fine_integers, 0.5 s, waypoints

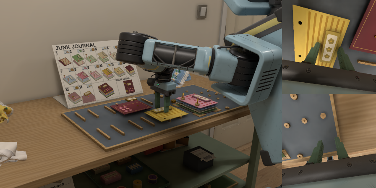R 377 -180 60, 0 0 -100, -1 -100 0, 31. L 448 228 39, 0 0 -100, 100 0 0, 47. Base. Camera -486 1040 514, 76 -57 -32, -59 -81 3
37705,-17967,5990,-31411,152,20,3112,44840,22807,3866,-22182,-22243,-21,4667,0,0,0

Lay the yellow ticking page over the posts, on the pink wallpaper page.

37689,-17993,6011,-31410,153,19,3112,44826,22804,3800,-22195,-22242,-17,2867,-3,1,0
